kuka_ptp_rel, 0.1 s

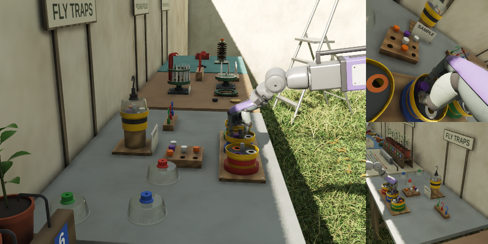R joints 13 81 67 -14 -44 24, 685 -166 86, 3 0 -100, 87 -50 2, 4, tips 15 30 122, 15 66 122, 7 33 70, -8 28 65, -17 31 57. Torso joints 672. Base. Camera 822 1071 521, 4 -95 -30, -100 -4 0

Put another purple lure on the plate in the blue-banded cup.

PTP_REL {A1 0.01, A2 0.74, A3 -0.1, A4 0.19, A5 -0.71, A6 -0.27}
GRIP(7.4)
SET_ring({ring_x 0.1, ring_y -0.1, ring_z 1.5})
